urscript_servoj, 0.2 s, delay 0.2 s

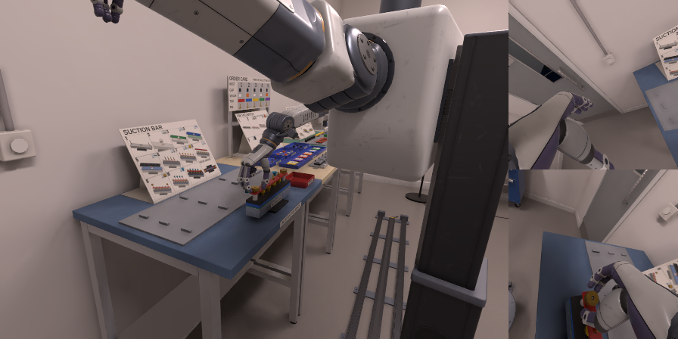R joints 79 40 -102 119 66 -41 21, 413 -18 957, -9 3 -99, 41 91 -1, 37, tips 15 22 124, 24 73 125, 6 73 125, -10 40 66, -21 40 59. L joints 157 73 -101 122 98 -115 70, 354 354 1378, 0 0 -100, -88 -48 0, 96, tips 15 12 123, 21 -106 124, 4 -106 125, -13 -107 122, -28 -104 102. Torso joints 784. Base. Camera -115 624 1257, 62 -74 -28, -77 -64 1
servoj([1.3712, 0.7051, -1.7827, 2.0718, 1.1436, -0.7160, 0.3690]) # right
rq_move(158) # right
set_thumb([0.015, 0.022, 0.124]) # right
set_index([0.024, 0.073, 0.125]) # right
set_middle([0.006, 0.073, 0.125]) # right
set_ring([-0.010, 0.040, 0.066]) # right
set_little([-0.021, 0.040, 0.059]) # right
servoj([2.7446, 1.2735, -1.7648, 2.1329, 1.7115, -2.0092, 1.2266]) # left
rq_move(0) # left
set_thumb([0.015, 0.012, 0.123]) # left
set_index([0.021, -0.106, 0.124]) # left
set_middle([0.004, -0.106, 0.125]) # left
set_ring([-0.013, -0.107, 0.122]) # left
set_little([-0.028, -0.104, 0.102]) # left
set_torso([0.784])
set_base([0.000, 0.000, 0.0000])

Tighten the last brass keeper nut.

servoj([1.4108, 0.6146, -1.7809, 1.8436, 1.8348, -0.8104, -0.6468]) # right
rq_move(159) # right
set_thumb([0.015, 0.023, 0.124]) # right
set_index([0.024, 0.071, 0.125]) # right
set_middle([0.006, 0.071, 0.125]) # right
servoj([2.7442, 1.2762, -1.7652, 2.1338, 1.7105, -2.0087, 1.2252]) # left
set_base([0.000, 0.000, -0.0003])
